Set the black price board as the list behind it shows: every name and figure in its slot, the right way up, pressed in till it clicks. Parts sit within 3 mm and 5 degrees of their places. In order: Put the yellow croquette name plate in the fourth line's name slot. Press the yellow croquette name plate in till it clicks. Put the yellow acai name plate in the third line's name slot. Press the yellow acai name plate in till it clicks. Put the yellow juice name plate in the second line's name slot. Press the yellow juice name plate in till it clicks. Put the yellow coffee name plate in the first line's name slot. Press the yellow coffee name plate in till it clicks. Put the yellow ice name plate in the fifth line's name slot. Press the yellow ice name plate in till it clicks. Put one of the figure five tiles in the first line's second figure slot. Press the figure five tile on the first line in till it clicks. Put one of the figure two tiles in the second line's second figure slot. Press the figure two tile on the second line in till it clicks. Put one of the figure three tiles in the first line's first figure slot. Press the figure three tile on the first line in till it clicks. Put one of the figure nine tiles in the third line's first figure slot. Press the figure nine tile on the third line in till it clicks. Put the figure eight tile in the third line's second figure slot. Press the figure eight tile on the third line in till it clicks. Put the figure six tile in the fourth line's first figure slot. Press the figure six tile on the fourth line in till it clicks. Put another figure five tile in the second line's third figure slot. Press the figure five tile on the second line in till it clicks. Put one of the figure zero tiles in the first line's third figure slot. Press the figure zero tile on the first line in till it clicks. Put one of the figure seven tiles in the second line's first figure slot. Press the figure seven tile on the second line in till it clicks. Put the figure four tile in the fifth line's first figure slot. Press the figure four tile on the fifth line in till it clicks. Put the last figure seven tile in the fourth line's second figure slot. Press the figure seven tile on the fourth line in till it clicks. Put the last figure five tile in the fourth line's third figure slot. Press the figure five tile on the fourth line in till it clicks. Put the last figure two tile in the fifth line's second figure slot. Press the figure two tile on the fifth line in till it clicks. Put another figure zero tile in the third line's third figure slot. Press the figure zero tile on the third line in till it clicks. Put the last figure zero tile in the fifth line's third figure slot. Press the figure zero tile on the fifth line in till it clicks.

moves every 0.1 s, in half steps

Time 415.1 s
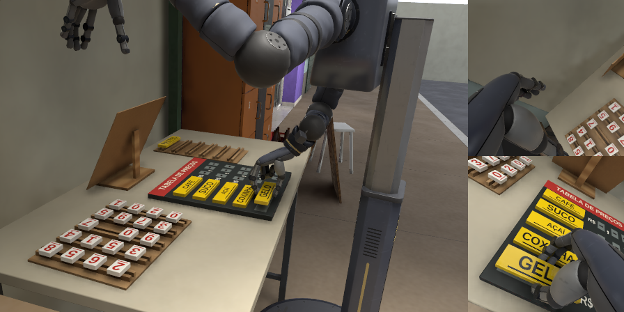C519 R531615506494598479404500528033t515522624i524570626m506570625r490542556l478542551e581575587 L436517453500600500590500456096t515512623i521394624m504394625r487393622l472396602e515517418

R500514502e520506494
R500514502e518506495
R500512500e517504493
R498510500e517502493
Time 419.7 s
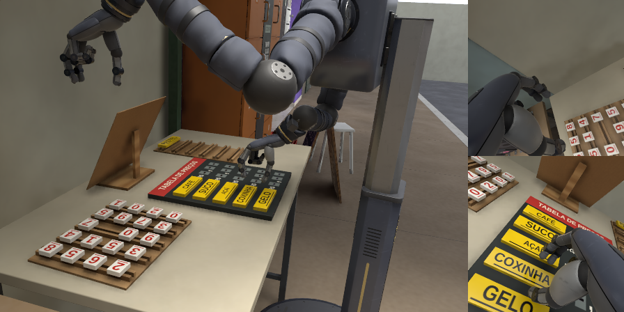C519 R522606518485597482405490529044t516516625i524575626m506576625r490540565l478539559e587576593 L434535447500600500599500488065t515494624i524416626m506412625r490460566l478461560e520530420

R501482612500506500500e521492591 L490594473500450500500t500488500i500505500m500512500
R499490612500506500500e527486594 L490596469498450500500t500496500i500505500m500505500
R500494610500506500500e529480592 L489596467498448500500t500498500i500503500m500505500
R501494612500506500500e531476592 L490594469500448500500t500501500i500501500m500501500
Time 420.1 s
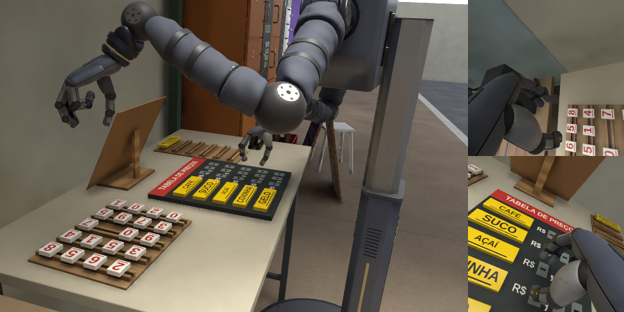C519 R522603542484597482406490533042t515518625i524575626m506576625r490540566l478539559e592573613 L431556440500600500596500527046t515485624i524424625m506422625r490460566l479461560e525539424

R503492612500508500500e533468590 L490594471500450500500t501486498i499507499m500508498r500500498l500500499
R503492612500508500500e535462588 L490594471498450500500t500497500i500501500m501501500r500500499
R501494612500506500500e537454585 L490594471498450500500t501486498i499507499m500507499r500500499l500500499
R501494612502506500500e538448583 L490596469498448500500t499505501i500497501m500497501r500500501l500500501
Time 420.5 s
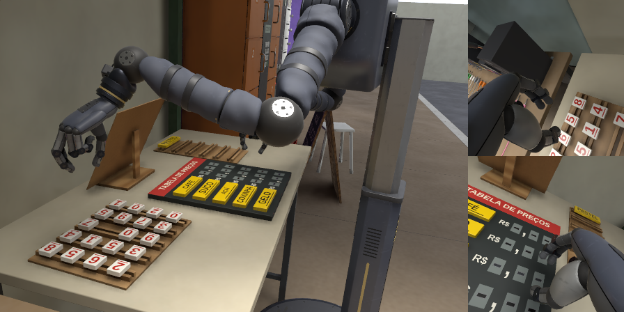C519 R523601567483597483408490538042t515518625i524575626m506576625r490540566l478539559e600565633 L429576434500600500579500561034t516477624i523428625m506427625r490460565l479461559e525547430

R501492612502506500500e540442579 L490594469500448500500i500497500l500500501
R501492612500506500500e542438575 L490594469500450500500
R501494612500506500500e541432569 L490596469498450500500t500503500
R501494612500506500500e541428561 L490598471498452500500
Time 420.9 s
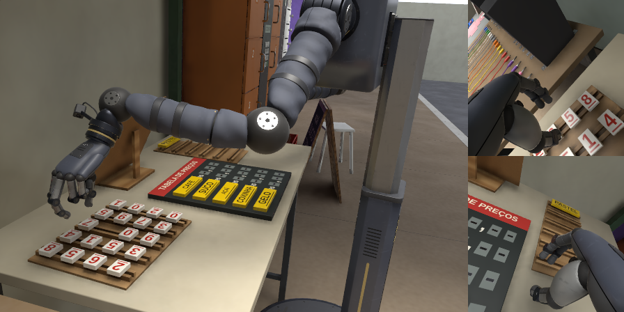C519 R523599592482597484410490542042t515518625i524575626m506576625r490540566l478539559e609551649 L427598426501600500550499587042t515481625i523425625m506425625r490460566l478461560e520554440

R501492612500508500500e540426553 L492590479500462502500
R503492612500508500500e540426545 L495574486500478502500
R502492610500506500500e537426539 L500548494498490500500
R503492612500506500500e533430532 L502520498
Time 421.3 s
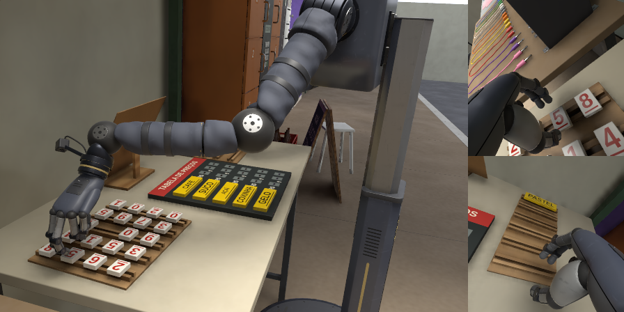C519 R523597617481597485412490546042t515518625i524575626m506576625r490540566l478539559e618535660 L425614423500600500532500595042t515482624i523425625m506425625r490460566l478461560e515556448

R503492612500506500500e530434526
R501492612500506500500e526440520
R500492602500506500500e519450515
R500494582500506500500
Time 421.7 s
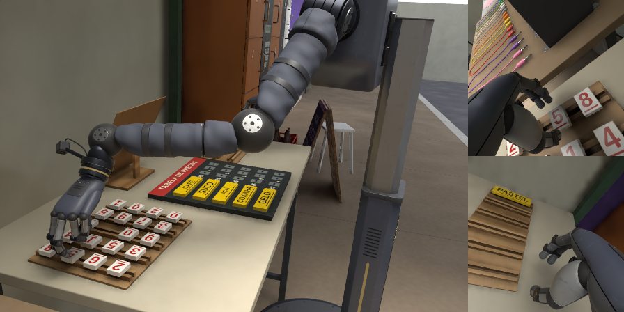C519 R523596641481597485414491550042t515518625i524575626m506576625r490540566l478539559e623522664 L426614423500600500532500595042t515482624i523425625m506425625r490460566l478461560e515556448

R502496552
R502498522
R500500504
hold
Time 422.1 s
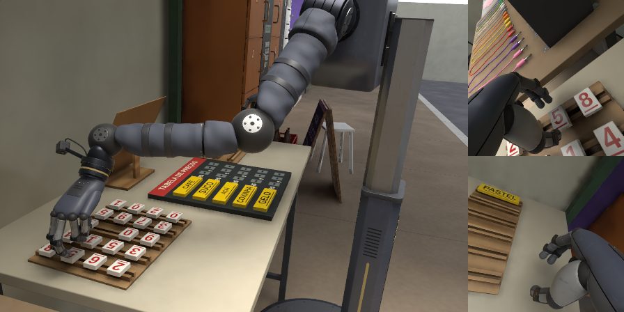C519 R523595648481597486415491552042t515518625i524575626m506576625r490540566l478539559e625519665 L426614423500600500532500595042t515482624i523425625m506425625r490460566l478461560e515556448

hold
hold
L496518500
L494534500
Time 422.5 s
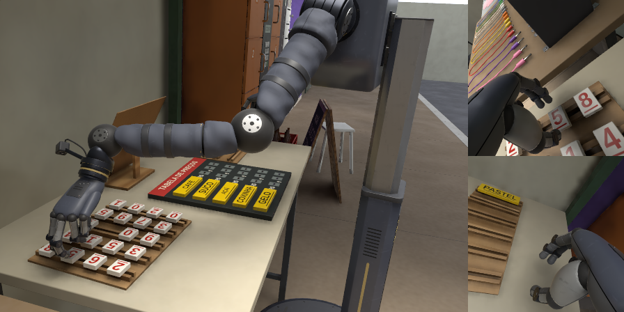C519 R523595648481597486415490552042t515518625i524575626m506576625r490540566l478539559e624519665 L425616423500600500532500595042t515482624i523425625m506425625r490460566l478461560e514556449

L496532502
L498522500500498500500
hold
hold
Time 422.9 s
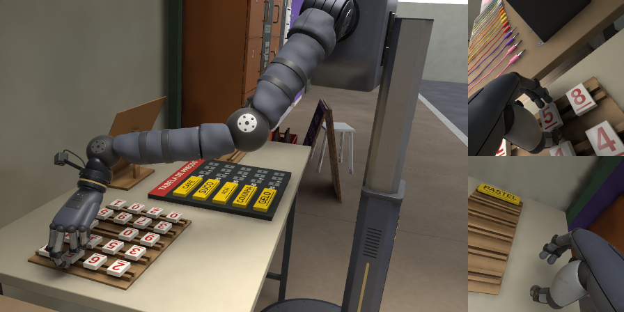C519 R523595648481597486415490552042t515518625i524575626m506576625r490540566l478539559e624519665 L425621423500600500531500595042t515482624i523425625m506425625r490460566l478461560e512556451

L502500500
hold
Lt500495500i500503500m500504500
Li500504500m500505500
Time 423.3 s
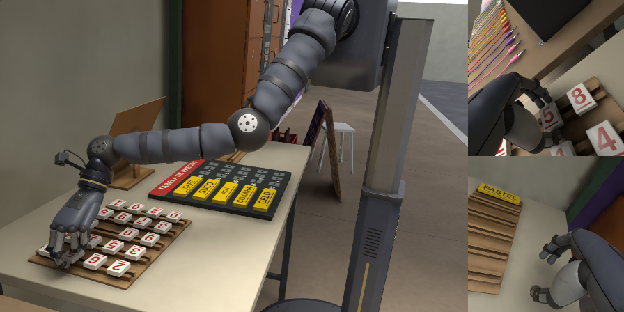C519 R523595648481597486415490552042t515518625i524575626m506576625r490540566l478539559e624519665 L425621423500600500531500595040t515481624i523425625m506425625r490460566l478461560e512556451

Lt500495500i500504500m500505500
Lt500501500i500504500m500502500
Lt500497499i500501500
Lt501492499i500501500m500503499r500500498l501500498
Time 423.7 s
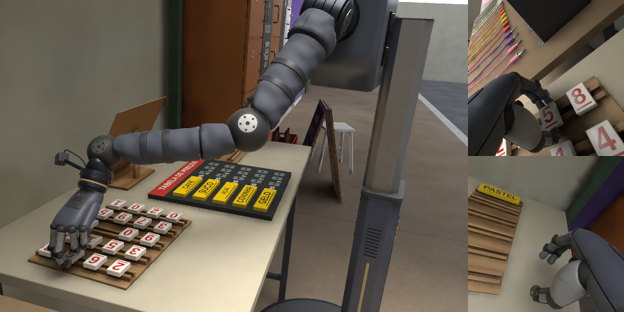C519 R523595648481597486415490552042t515518625i524575626m506576625r490540566l478539559e624519665 L425621423500600500531500595036t515479624i524429625m506429626r490460566l478461560e512556451

Lt501487497i500503499m500505498r500500497
Lt501488498l501500497
L500496500t501488498i499506499m500506498r500500497
L500470500r500500497l501500497
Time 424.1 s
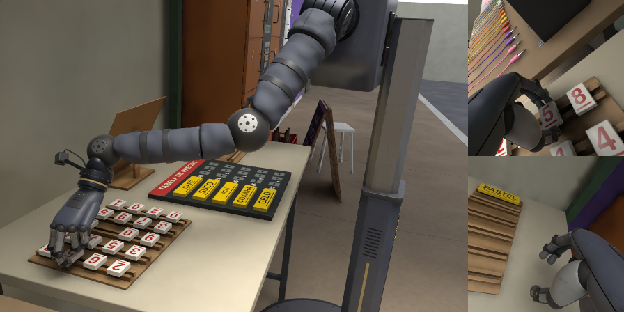C519 R523595648481597486415490552042t515518625i524575626m506576625r490540566l478539559e624519665 L425620423500600500531500595034t515477624i524428625m506429625r490460562l479461557e512556451

L502444506500502500500r500500497
L512440531500510500500r500500497l500500498
L527448558500518500500r500500497l500500498
L536468583500526500500
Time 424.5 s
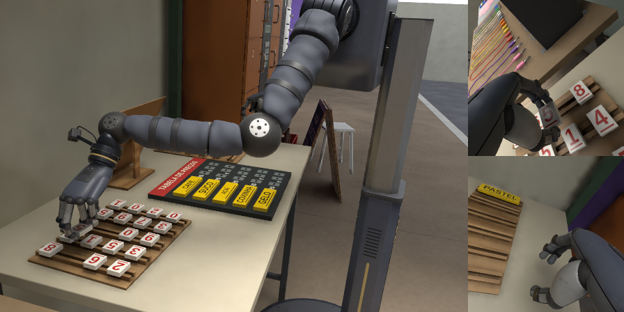C519 R523595648481597486415490552042t515518625i524575626m506576625r490540566l478539559e624519665 L429608432500600500540501592034t515477624i523429625m506429625r490460559l479460554e518558447

L542486597500530500500t500489498r500499498l500499498
L544498603502530500500e546520496
L542500603502530500500
L542502603502532498500i500505499r500499499l500499499
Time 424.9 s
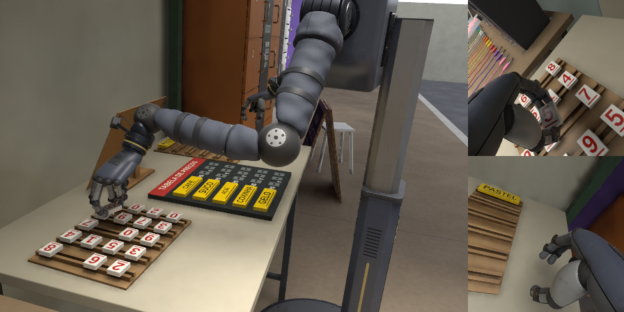C519 R523595648481597486415491552042t515518625i524575626m506576625r490540566l478539559e624519665 L438607455500600500560500580034t515477624i523429625m506429625r490459557l479459552e529562446

L544504601500532498500
L544504601500530500500
L542502603502530500500r499499499l500499499e521510508
L542502603502532500500e515508509
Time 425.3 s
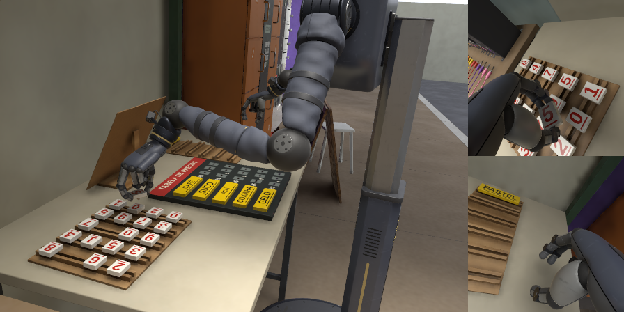C519 R523595648481597486415490552042t515518625i524575626m506576625r490540566l478539559e624519665 L448607477500600500577500563034t515477624i524429625m506429625r490458556l478458551e535565448

L542502601500532500500e513510515
L544502601500530500500e510514519
L544500601502530500500e506514522
L542500601502530500500e504514526
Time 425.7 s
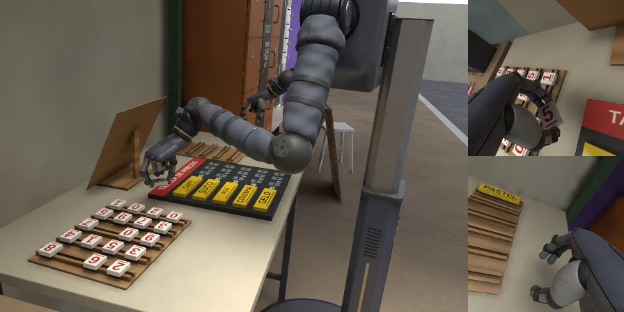C519 R523595648481597486415491552042t515518625i524575626m506576625r490540566l478539559e624519665 L457607499500600500590501544034t515477624i524429625m506429625r490458556l478458551e537568452

L542502601500532498500e500512530
L542502601500532498500e499512534
L542502601502530500500e499514536
L542500603502530500500e497514538
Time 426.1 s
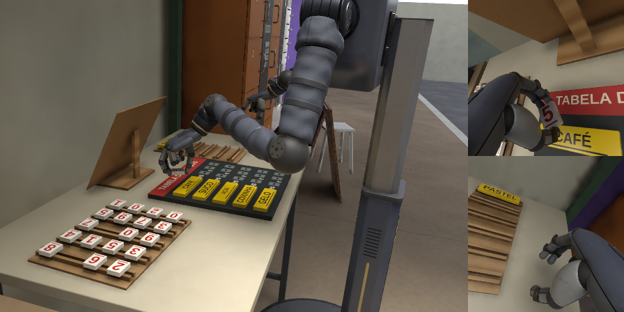C519 R523595648481597486415490552042t515518625i524575626m506576625r490540566l478539559e624519665 L467608522500600500598500522034t515477624i524429625m506429625r490458556l478458551e537571460

L544500601500532500500e495512542
L544502601500532500500e495512544
L544502601502530500500e494512547
L542502601502530500500e492510551
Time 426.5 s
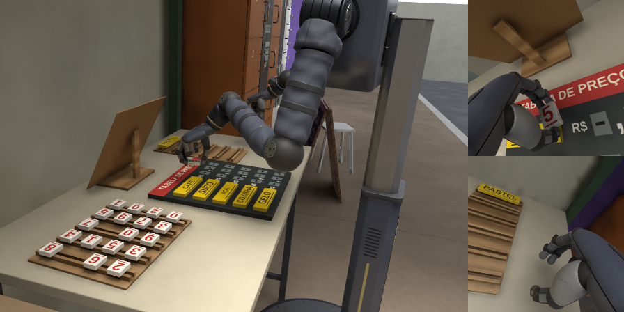C519 R523595648481597486415490552042t515518625i524575626m506576625r490540566l478539559e624519665 L476608544500600500600500498034t515477624i524429625m506429625r490458556l478458551e536574470

L542502601500530500500e492508553
L544506601500530500500
L541510595502530500500e482500548
L529524568502522500500e472494526
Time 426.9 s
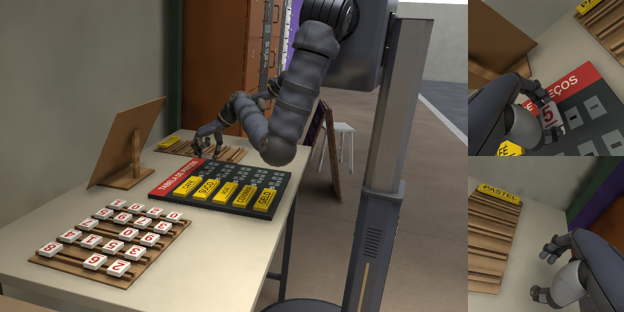C519 R524595648481597486415490552042t515518625i524575626m506576625r490540566l478539559e624519665 L485610566499600500597501476034t515477624i524429625m506429625r490458556l478458551e533575481

L515536537502512498500e481496512
L505526514e494498504
L502508502t502488498r500499500
hold
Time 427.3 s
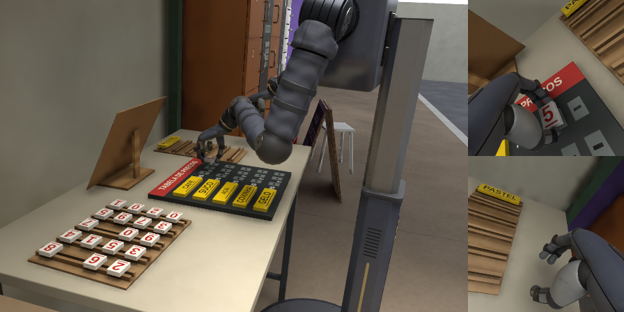C519 R523595648481597486415490552042t515518625i524575626m506576625r490540566l478539559e624519665 L487614569500600500596500473033t515477624i524429625m506429625r490458556l478458551e531574483

hold
L498506498
L498514496
L498516496
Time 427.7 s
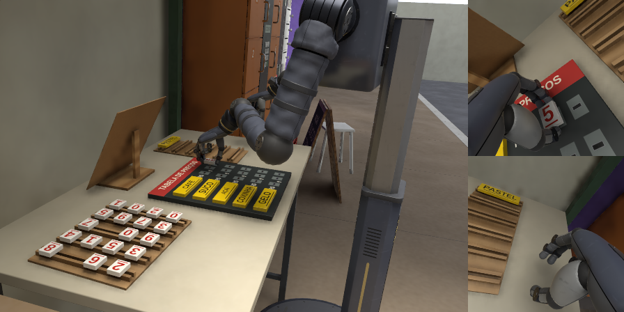C519 R523595648481597486415490552042t515518625i524575626m506576625r490540566l478539559e624519665 L486616568501600500596500473033t516477625i524428625m506429625r490457556l478458551e531574483

L500514498
L500514500
L500512500
L500506500
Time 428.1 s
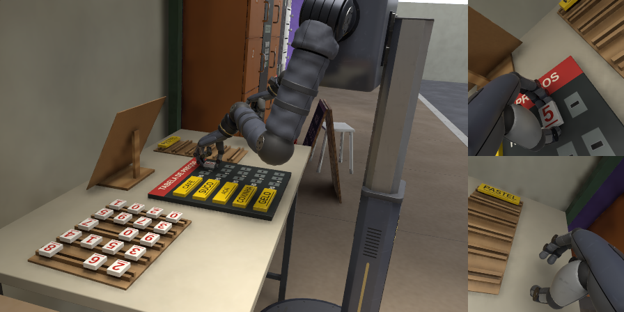C519 R523595648481597486415490552042t515518625i524575626m506576625r490540566l478539559e624519665 L486619568500600500596500473033t516477625i524428625m506429625r490457556l478458551e532575483

Lt500489498i499506499
hold
hold
Lt500494499i500503500m500503500
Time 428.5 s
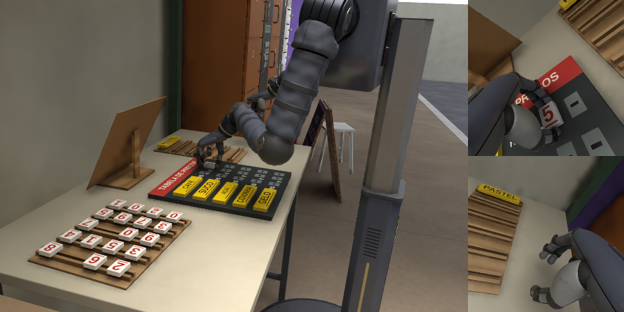C519 R523595648481597486415490552042t515518625i524575626m506576625r490540566l478539559e624519665 L486619568500600500596500473034t515477625i523429625m506429625r490457556l478458551e532575483

Lt501500500i501500500m500501500
Lt500501500i500498500m500499500
Lt500503500i500497500m500497500
Lt500503500i500497500m500496500
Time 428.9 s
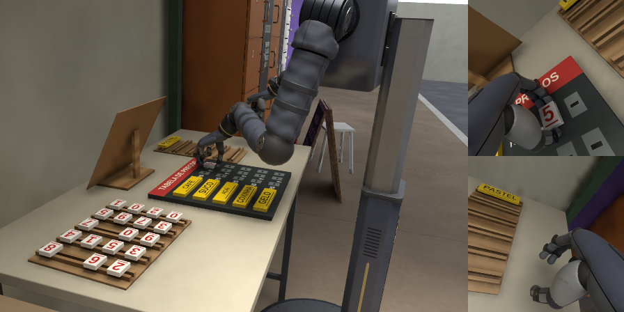C519 R523595648481597486415490552042t515518625i524575626m506576625r490540566l478539559e624519665 L486619568500600500596500473039t515480625i524426626m506426626r490457556l478458551e532575483

Li500498500
hold
hold
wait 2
L500490500
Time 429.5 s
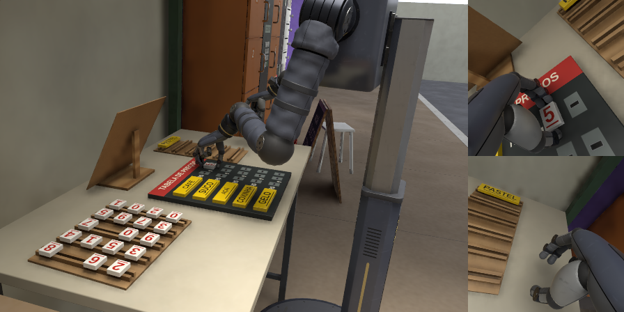C519 R523595648481597486415490552042t515518625i524575626m506576625r490540566l478539559e624519665 L486619568500600500596500473042t515481625i524425626m506424626r490457556l478458551e532575483

L500474500
L488470503500500506500t500501500m500501500r500502503l500500502
L465480511503500518500r500502506l501502505
L461498513505500518500r500502506l501503506
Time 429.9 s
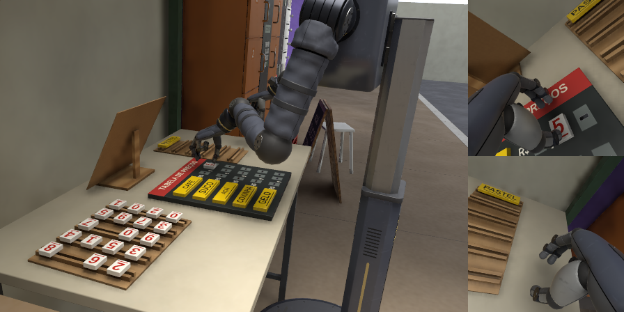C519 R524595648481597486415490552042t515518625i524575626m506576625r490540566l478539559e624519665 L481614570492600502596508473042t515482625i524425626m506425626r490459560l478459554e530574483

L480516506503500510500r500500502l500501503
L496526500r500500502l500500502
L502530498t500499500r500500502l500500502
L502534496r500501503
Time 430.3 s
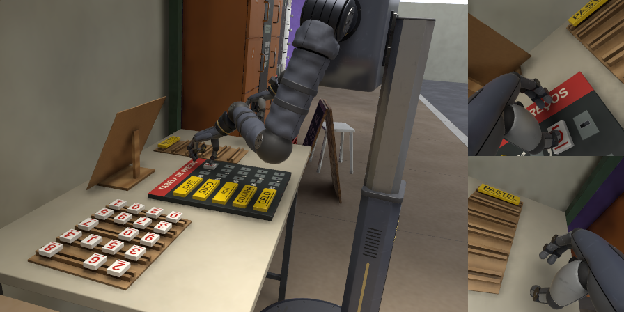C519 R524595647480597486415490552042t515518625i524575626m506576625r490540566l478539559e624519665 L480616571490599504596511473041t513481624i524425626m506425626r490460563l478460558e530574484

R496502502500500500500 L500536496r500500502
R492504503 Lr500500502l501500501
L496534494t504501501
Lt504501501l501501501
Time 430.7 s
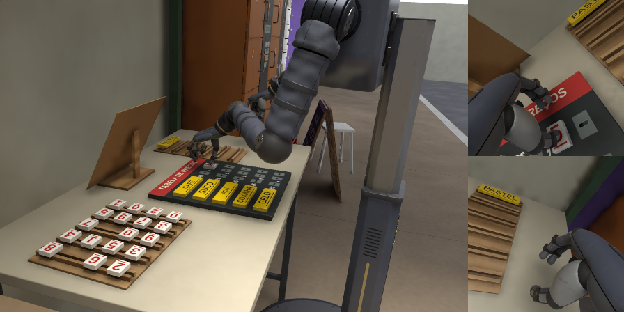C519 R524595647480597486415490552042t515518625i524575626m506576625r490540566l478539559e624519665 L480616571491600504596509473041t512481624i524425626m506425626r490460566l479460559e530574484

L498518494t505501501
L498490494e493498492
L492464479500494502500t504502502
L488448449500486502500t501501501
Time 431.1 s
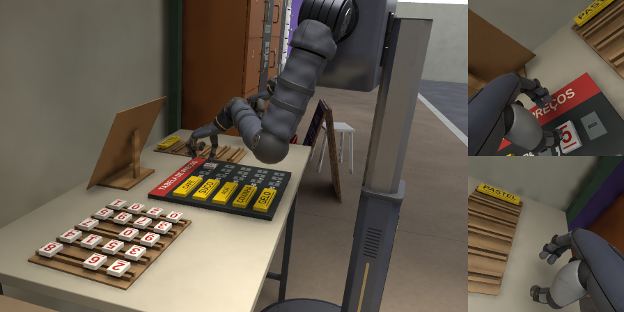C519 R523596648480597486415490552042t515518625i524575626m506576625r490540566l478539559e624519665 L479611567491600503597509476043t517482625i524425626m506425626r490460566l479461559e529574482

L490458419500478500500t498500500
L486476401502474500500
L482490391502470500500e515492433
L478500391500468498500
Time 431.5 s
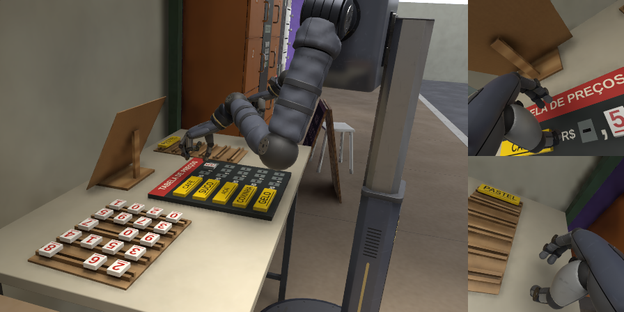C519 R524595647480597486415490552042t515518625i524575626m506576625r490540566l478539559e624519665 L476606545491600502600509496042t515482625i524425626m506425626r490460566l479461559e532573470

L478502391500470498500
L480502391500470498500
L482500391500470498500e517480440
L482500391500470498500e516478443
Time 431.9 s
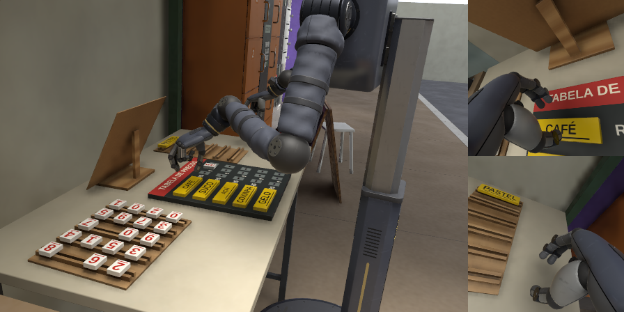C519 R523595648480597486415490552042t515518625i524575626m506576625r490540566l478539559e624519665 L471607521493600501598507519042t515482625i524425626m506425626r490460566l479461559e536570456

L480502391500470498500e516478445
L480502393500468498500e518476448
L480502393500468498500e518474452
L480502391500470498500e519474454
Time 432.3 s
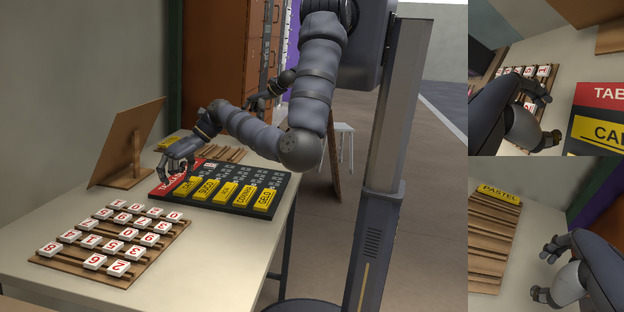C519 R523595648480597486415490552042t515518625i524575626m506576625r490540566l478539559e624519665 L467607497494600500591505542042t515482625i524425626m506425626r490460566l479461559e540564444

L480500391500470498500e517476457
L480500391500470498500e515476461
L480502391500470498500e514476467
L480502391500470498500e514476471
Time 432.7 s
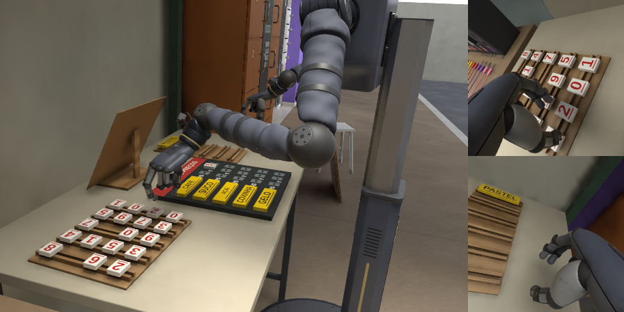C519 R523595648480597486415490552042t515518625i524575626m506576625r490540566l478539559e624519665 L462607473496600499579503561042t515482625i524425626m506425626r490460566l479461559e544558435

L480500391500470498500e510478475
L482500391500468498500e506482477
L482500391500468498500e505484482
L480500391500470498500e501486486
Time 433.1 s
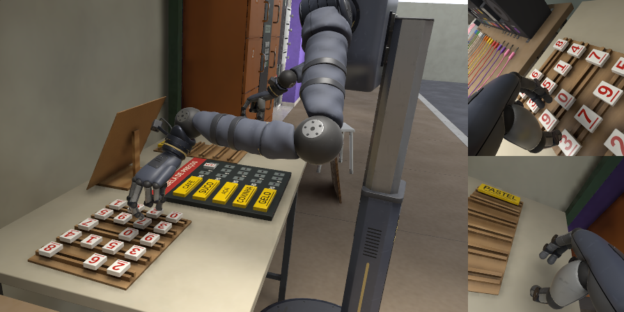C519 R523595648480597486415490552042t515518625i524575626m506576625r490540566l478539559e624519665 L458607449498600500563502578042t515482625i524425626m506425626r490460566l479461559e546554430

L480502393500470498500e495488488
L480502391500470498500e489490491
L480502391500470498500e485490493
L480508393500470498500e480492496
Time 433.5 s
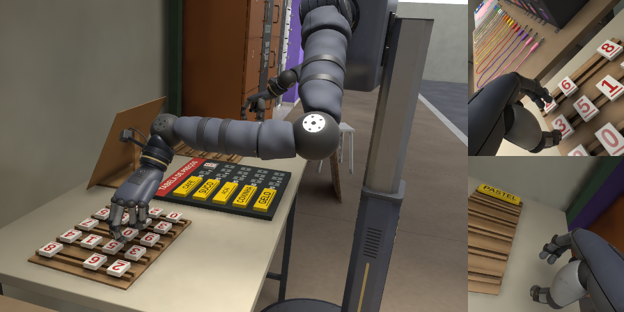C519 R523595648480597486415490552042t515518625i524575626m506576625r490540566l478539559e624519665 L453608425500600500543500590042t515482625i524425626m506425626r490460566l479461559e544552428

L483520413500474500500e478498502
L490534445500484500500
L496532474
L499516492498498500500
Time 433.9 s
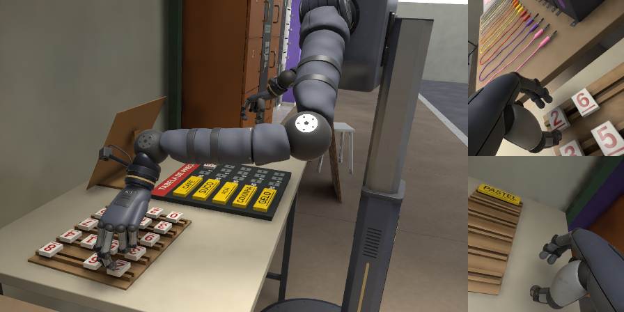C519 R523595648480597486415490552042t515518625i524575626m506576625r490540566l478539559e624519665 L451614415500600501534499594042t515482625i524425626m506425626r490460566l479461559e540552429

hold
hold
hold
L500506498500498500500
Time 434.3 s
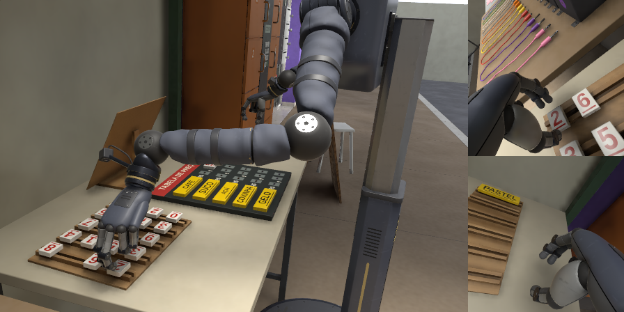C519 R523595648480597486415490552042t515518625i524575626m506576625r490540566l478539559e624519665 L451614415500600500533500594042t515482625i524425626m506425626r490460566l479461559e540552429

L498512498500496500500
L498518498500496500500
L500524500
L500524500
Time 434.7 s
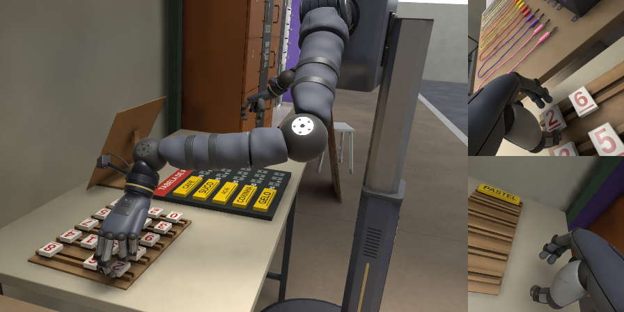C519 R523595648480597486415490552042t515518625i524575626m506576625r490540566l478539559e624519665 L451619414500600500531500595042t515482625i524425626m506425626r490460566l479461559e539554431

L500518500
L500510500
hold
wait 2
Lt500494500i500506500m500506500
